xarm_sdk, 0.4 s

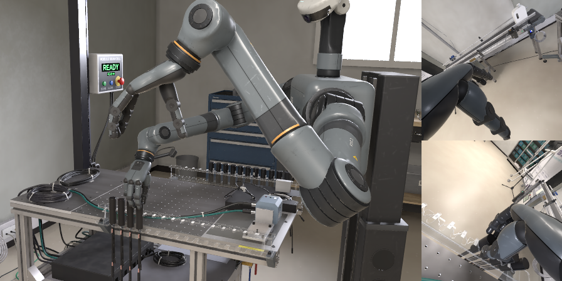R 588 -154 64, 0 0 -100, 32 95 0, 24, tips 16 25 124, 25 66 125, 6 64 125, -13 40 67. L 462 393 414, 0 0 -100, -100 0 0, 96, tips 17 13 122, 29 -106 123, 6 -107 125, -18 -107 121. Base. Camera 328 1175 570, 3 -98 -21, -100 -3 3
right.set_servo_cartesian([588.4, -153.7, 63.9, -179.9, -0.2, 161.4])
right.set_gripper_position(210)
right.move_thumb(16.5, 24.9, 124.1)
right.move_index(25.2, 66.0, 125.1)
right.move_middle(5.6, 64.2, 125.4)
right.move_ring(-13.1, 40.1, 66.8)
left.set_servo_cartesian([461.9, 393.2, 413.9, 180.0, 0.0, -90.0])
left.set_gripper_position(850)
left.move_thumb(16.8, 12.7, 122.0)
left.move_index(29.1, -106.0, 123.5)
left.move_middle(5.6, -106.9, 124.6)
left.move_ring(-18.0, -107.0, 121.0)
base.move(0.0, 0.0, 0.0)

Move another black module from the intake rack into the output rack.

right.set_servo_cartesian([589.0, -151.3, 54.8, -180.0, 0.0, 161.3])
right.set_gripper_position(29)
right.move_thumb(18.7, 46.6, 117.2)
right.move_index(24.0, 53.3, 121.4)
right.move_middle(5.6, 51.5, 120.1)
right.move_ring(-13.1, 40.1, 64.3)
left.set_servo_cartesian([461.8, 393.2, 413.9, 179.8, 0.0, -90.0])
